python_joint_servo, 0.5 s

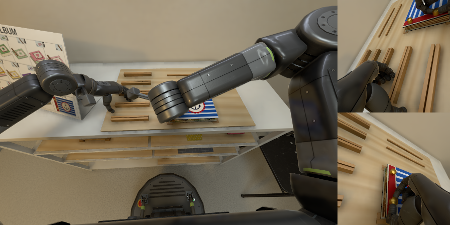R joints 116 17 -102 126 72 -99 131, 395 -36 893, 1 0 -100, 93 -38 0, 5, tips 17 33 106, 18 60 108, 7 45 62, -10 43 56, -22 41 51. L joints 76 62 -61 120 78 -66 11, 460 188 883, 1 0 -100, -70 71 -1, 69, tips 15 -5 124, 21 -89 125, 5 -89 125, -13 -89 122, -27 -92 108. Torso joints 197. Base. Head -3 47. Camera 140 -2 1270, 57 -4 -82, -5 -100 1
right.servo_j([2.028, 0.293, -1.781, 2.208, 1.248, -1.720, 2.279])
right.gripper.move(0.005)
right.move_thumb(0.017, 0.033, 0.106)
right.move_index(0.018, 0.060, 0.108)
right.move_middle(0.007, 0.045, 0.062)
right.move_ring(-0.010, 0.043, 0.056)
right.move_little(-0.022, 0.041, 0.051)
left.servo_j([1.322, 1.078, -1.071, 2.100, 1.370, -1.150, 0.185])
left.gripper.move(0.069)
left.move_thumb(0.015, -0.005, 0.124)
left.move_index(0.021, -0.089, 0.125)
left.move_middle(0.005, -0.089, 0.125)
left.move_ring(-0.013, -0.089, 0.122)
left.move_little(-0.027, -0.092, 0.108)
torso.move(0.197)
base.move(0.000, 0.000, 0.000)
head.move(-0.054, 0.821)

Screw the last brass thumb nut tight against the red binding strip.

right.servo_j([2.044, 0.319, -1.796, 2.228, 1.222, -1.670, 2.203])
right.gripper.move(0.004)
right.move_thumb(0.017, 0.032, 0.106)
right.move_little(-0.021, 0.041, 0.051)
left.servo_j([1.311, 1.080, -1.078, 2.100, 1.361, -1.142, 0.184])
left.move_thumb(0.016, -0.006, 0.124)
left.move_index(0.021, -0.088, 0.125)
left.move_little(-0.027, -0.092, 0.109)
